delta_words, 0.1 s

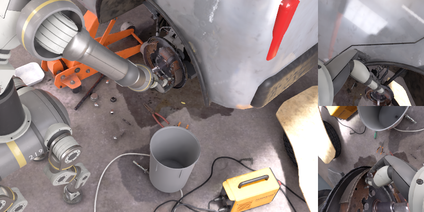R 123 1453 1263, 75 13 65, 5 97 -24, 3, tips 12 29 104, 13 52 105, 6 38 53, -8 36 47, -18 35 43. L -267 1066 1419, 94 26 -24, -24 -3 -97, 81, tips 13 10 103, 18 -89 104, 3 -89 105, -11 -90 102, -24 -88 86. Camera 1915, 3 79 61, 100 -4 0

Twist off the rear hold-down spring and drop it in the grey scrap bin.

R left 1 near 1 tipaway 0 open 1t500499500i500501500r500500500l500500500 L right 0
